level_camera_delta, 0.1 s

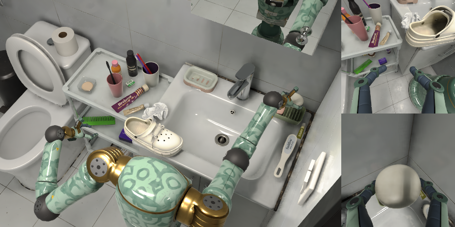R 450 1194 846, 66 61 44, 55 0 -83, 59, tips 0 -36 97, 0 34 97. L -321 1267 764, 59 64 49, 64 -1 -77, 35, tips 0 23 97, 0 -23 97. Camera 2164, -1 83 55, 100 2 0

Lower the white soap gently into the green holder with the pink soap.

R504498506500502500485t500516499i500477497 L500500500500500500501t500500500i500499500
